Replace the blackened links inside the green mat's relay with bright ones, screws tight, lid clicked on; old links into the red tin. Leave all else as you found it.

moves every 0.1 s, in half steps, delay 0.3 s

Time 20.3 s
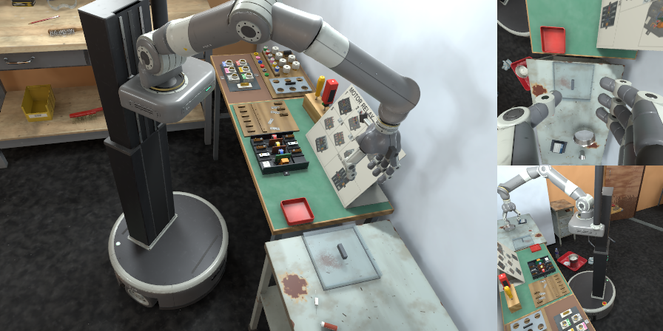C546 R602691445500600500597500526062t500457676i530541678m500542678r470541679e511586458

R505500633
R505498633502498501500
R506500632502498501500
R506500632
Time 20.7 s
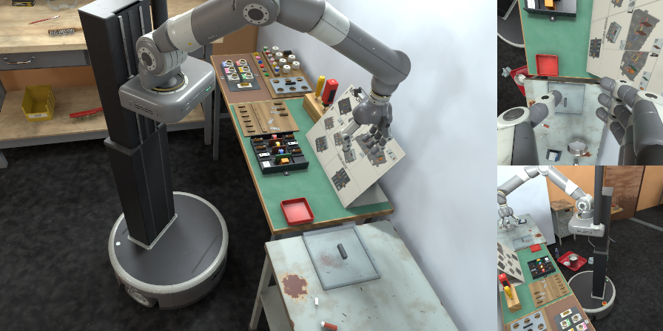C546 R604691471500600499596500527062t500457676i530541678m500542678r470541679e514583468

R505500633500498500500
R505500633
R506500632
R506498632503498499500e523518555
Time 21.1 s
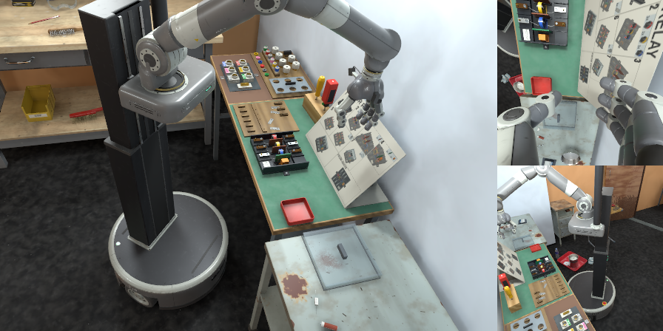C546 R606691501499600500596501528062t500457676i530541678m500542678r470541679e519582481

R505498633e524522558
R504500631500498500500e524526567
R505500633500498500500
R505500633
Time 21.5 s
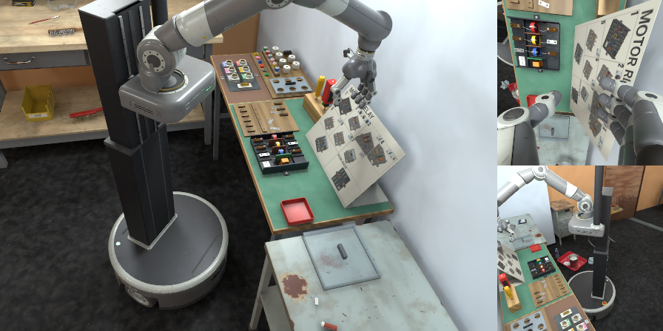C546 R607691531499600500596501530062t500457676i530541678m500542678r470541679e524586495

R506500632501498498500
R505500629
R505508624501498498500
R504536601
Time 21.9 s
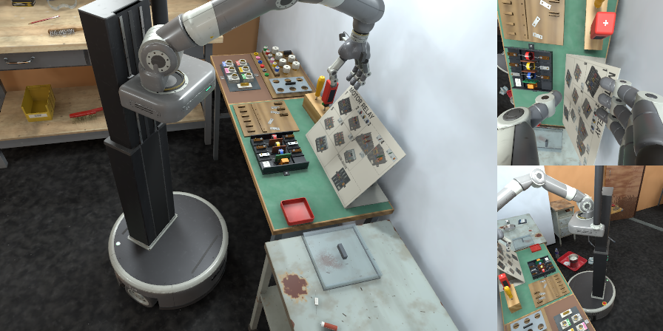C546 R609691561499600500595501530062t500457676i530541678m500542678r470541679e529595513

R502562571
R503562533
R501544507
R501522498503498499500
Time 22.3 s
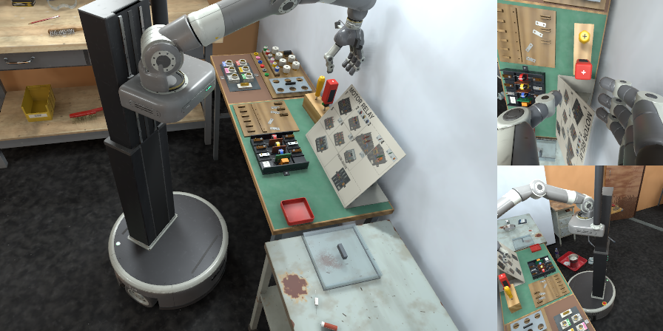C546 R610697586499600500595501532062t500457676i530541678m500542678r470541679e532609531

hold
hold
hold
hold
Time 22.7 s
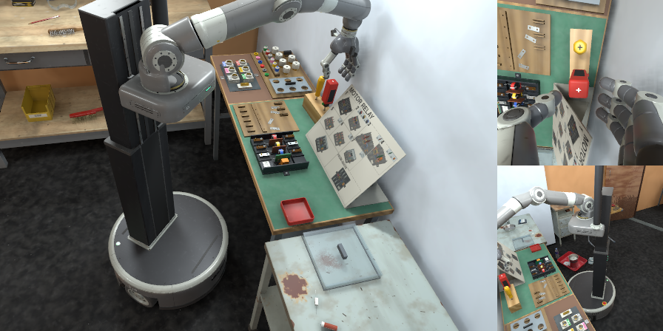C546 R610705589499600500595501532062t500457676i530541678m500542678r470541679e533612531

hold
R499500497
hold
R499498497
hold
